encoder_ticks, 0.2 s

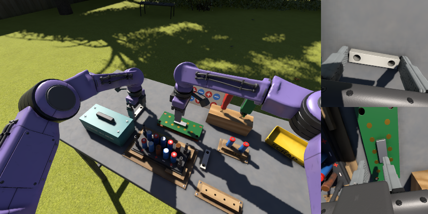R joints 108 21 73 82 -42 -99 22, 543 -60 100, 0 0 -100, 91 -41 0, 31. L joints 111 6 31 55 -14 -76 -69, 641 147 14, 0 0 -100, 91 -41 0, 94. Torso joints 672. Base. Head 3 45. Camera 132 3 570, 70 3 -71, 5 -100 0
3274,2290,2877,2985,1572,925,2294,31,3309,2112,2406,2674,1890,1186,1267,94,672,0,0,2048,2079,2565

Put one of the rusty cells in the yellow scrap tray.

3358,2283,2892,3079,1649,898,2398,31,3309,2112,2406,2674,1890,1186,1267,94,672,0,0,2048,2079,2565
